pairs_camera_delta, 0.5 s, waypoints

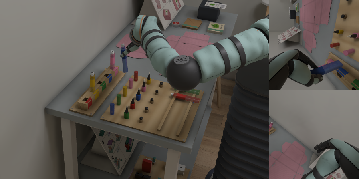R 284 -488 1366, -5 83 56, -87 -31 39, 81, tips 13 -10 103, 18 89 104, 3 90 105. L -37 -132 1307, -67 52 52, -37 37 -85, 7, tips 13 -26 104, 13 -54 106, 6 -37 58. Base. Camera 765, 5 -83 -56

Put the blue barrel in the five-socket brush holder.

R: position x=+0 y=+0 z=+0 rotation rx=+0.0 ry=-0.1 rz=+0.1 | L: position x=-73 y=+7 z=+47 rotation rx=+0.7 ry=-1.5 rz=+2.6 grip=-7 thumb thumb_x=+0 thumb_y=-5 thumb_z=-1 index index_x=+1 index_y=+5 index_z=-1 middle middle_x=+0 middle_y=+0 middle_z=+0 | base forward=+0 left=+0 turn_left=+0.0
